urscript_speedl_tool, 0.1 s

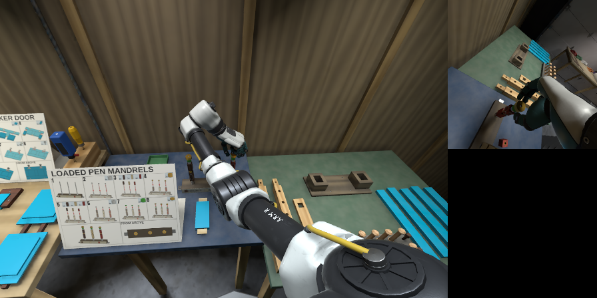R 38 551 591, -1 100 0, 100 1 0, 28, tips 14 26 124, 24 68 125, 7 68 125, -10 40 66, -21 39 59. Base. Head -33 41. Camera 1557, 0 67 75, 100 0 0

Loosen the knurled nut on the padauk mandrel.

speedl(in_tool([0.000, 0.000, 0.000, 0.00, 0.00, 0.00]), a=5)
rq_move(182)
set_thumb([0.000, 0.000, 0.000])
set_index([0.000, 0.000, 0.000])
set_middle([0.000, 0.000, 0.000])
set_ring([0.000, 0.000, 0.000])
set_little([0.000, 0.000, 0.000])
set_base([0.000, 0.000, 0.00])
set_head([0.00, 0.00])
